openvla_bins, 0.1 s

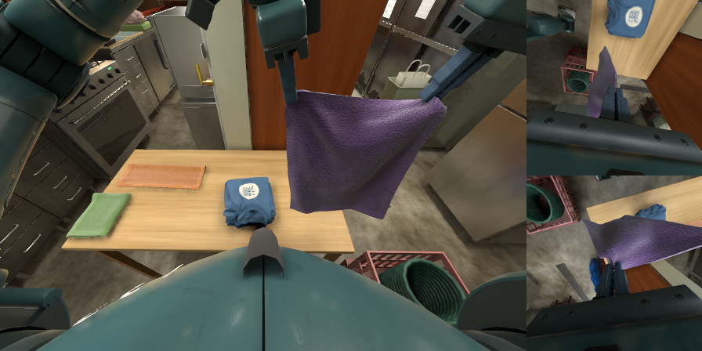R 279 -136 288, -17 52 84, -99 -12 -13, 4. L 44 -137 288, 25 50 83, -5 -85 53, 2. Base. Head 0 49. Camera 1428, 0 -66 -75

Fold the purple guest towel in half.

128 128 128 128 128 128 13 128 128 128 128 128 128 2 129 136 128 128 128
